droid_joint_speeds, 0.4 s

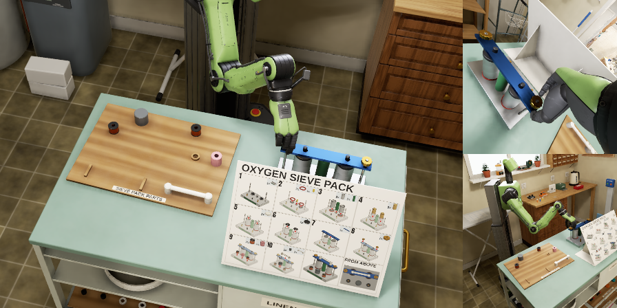R joints 33 15 106 -105 21, 584 -273 150, 0 0 -100, 91 -42 1, 24, tips 16 19 124, 15 74 125, 6 43 74, -10 40 66. Torso joints 706. Base. Camera 1391 -1109 1500, -49 39 -78, 58 81 4

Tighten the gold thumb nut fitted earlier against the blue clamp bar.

[0.01, -0.02, -0.01, 0.01, -0.02, 0.75, 0.000, 0.000, 0.000, 0.000, 0.000, 0.000, 0.000, 0.000, 0.000, 0.000, 0.000, 0.000, 0.000, 0.000, 0.000, 0.000]
